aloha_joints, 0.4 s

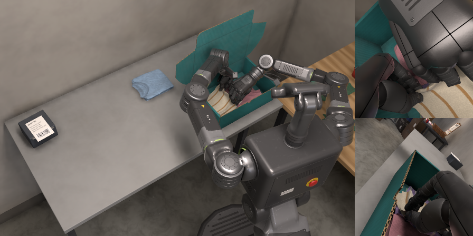R joints 69 40 -75 83 123 -65 -75, 459 -85 64, -6 28 -96, -21 93 29, 0, tips 13 37 124, 21 49 125, 7 52 126, -13 49 122, -28 51 110. L joints 92 -1 -104 49 109 -62 -31, 557 -63 65, -6 28 -96, -21 93 29, 0, tips 15 -36 125, 21 -51 126, 5 -49 126, -13 -48 121, -28 -51 110. Torso joints 286. Base. Camera -538 682 1560, 54 -26 -80, -39 -92 3
[1.605, -0.020, -1.807, 0.856, 1.898, -1.075, -0.547, 0.00, 0.015, -0.036, 0.125, 0.021, -0.051, 0.126, 0.005, -0.049, 0.126, -0.013, -0.048, 0.121, -0.028, -0.051, 0.110, 1.205, 0.696, -1.314, 1.453, 2.154, -1.139, -1.303, 0.00, 0.013, 0.037, 0.124, 0.021, 0.049, 0.125, 0.007, 0.052, 0.126, -0.013, 0.049, 0.122, -0.028, 0.051, 0.110, 0.286, 0.000, 0.000, 0.000]

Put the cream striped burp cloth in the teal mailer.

[1.592, -0.009, -1.787, 0.861, 1.903, -1.051, -0.569, 0.43, 0.015, -0.017, 0.124, 0.021, -0.077, 0.125, 0.004, -0.075, 0.126, -0.012, -0.072, 0.122, -0.028, -0.072, 0.110, 1.224, 0.702, -1.330, 1.468, 2.121, -1.136, -1.270, 0.42, 0.015, 0.019, 0.124, 0.022, 0.075, 0.124, 0.003, 0.074, 0.125, -0.012, 0.070, 0.122, -0.028, 0.072, 0.110, 0.286, 0.000, 0.000, 0.000]
